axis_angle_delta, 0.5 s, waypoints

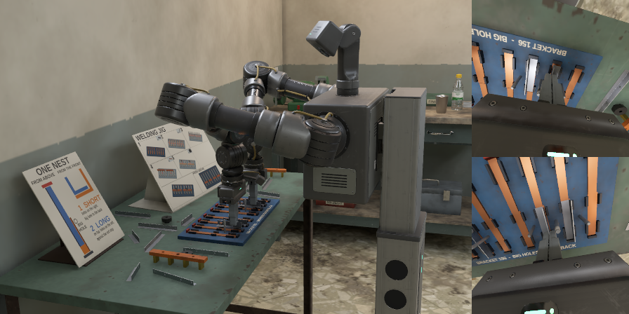R 381 -80 42, 0 0 -100, 6 -100 0, 0. L 370 117 41, 0 -1 -100, -5 100 -1, 0. Base. Camera -287 1607 655, 38 -89 -24, -92 -39 -3

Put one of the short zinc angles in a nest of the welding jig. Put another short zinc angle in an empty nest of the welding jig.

right position: -0.1 0.0 -1.0; rotation: 0.05 -0.82 0.57 0.1
left position: -0.1 0.0 -1.0; gripper: 0.0
base: 0.0 0.0 0.0
